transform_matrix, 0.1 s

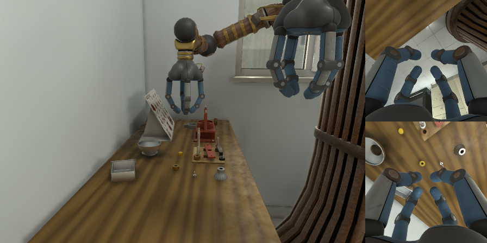R 614 -2 246, 0 0 -100, -3 100 0, 31, tips 0 -26 179, 25 0 179, 0 25 179, -25 0 179. L 413 418 367, 0 0 -100, 0 -100 0, 36, tips 0 28 179, 27 0 179, 0 -27 179, -27 0 179. Base. Camera 702 893 420, -9 -97 -24, -100 9 0
right matrix: -1.000 -0.031 0.003 0.614 -0.031 1.000 0.002 -0.002 -0.003 0.002 -1.000 0.246; gripper: 0.031; thumb: 0.000 -0.026 0.179; index: 0.025 0.000 0.179; middle: 0.000 0.025 0.179; ring: -0.025 0.000 0.179
left matrix: 1.000 0.000 -0.002 0.413 0.000 -1.000 -0.003 0.418 -0.002 0.003 -1.000 0.367; gripper: 0.036; thumb: 0.000 0.028 0.179; index: 0.027 0.000 0.179; middle: 0.000 -0.027 0.179; ring: -0.027 0.000 0.179
base: 0.000 0.000 0.000

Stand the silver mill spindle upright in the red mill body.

right matrix: -0.998 -0.057 0.002 0.587 -0.057 0.998 0.002 -0.039 -0.002 0.002 -1.000 0.220; index: 0.026 0.000 0.179; middle: 0.000 0.026 0.179
left matrix: 1.000 0.000 -0.002 0.413 0.000 -1.000 -0.001 0.417 -0.002 0.001 -1.000 0.367; gripper: 0.035; thumb: 0.000 0.027 0.179
